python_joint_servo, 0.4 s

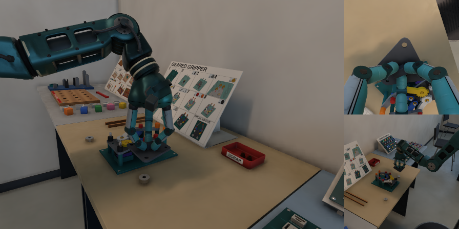R joints 2 19 89 -31 -82 -130, 525 -75 110, 0 0 -100, -57 82 0, 12, tips 0 -15 152, 12 7 152, -13 7 152. Torso joints 771. Base. Camera 333 -452 318, 53 79 -31, 84 -53 7
arm.servo_j([0.040, 0.331, 1.549, -0.545, -1.430, -2.268])
arm.gripper.move(0.012)
arm.move_thumb(0.000, -0.015, 0.152)
arm.move_index(0.012, 0.007, 0.152)
arm.move_middle(-0.013, 0.007, 0.152)
torso.move(0.771)
base.move(0.000, 0.000, 0.000)

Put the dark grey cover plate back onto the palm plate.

arm.servo_j([-0.204, 0.337, 1.539, -0.630, -1.560, -2.072])
arm.gripper.move(0.000)
arm.move_thumb(0.000, -0.008, 0.149)
arm.move_index(0.003, 0.001, 0.147)
arm.move_middle(-0.003, 0.000, 0.146)
base.move(0.000, 0.000, 0.001)
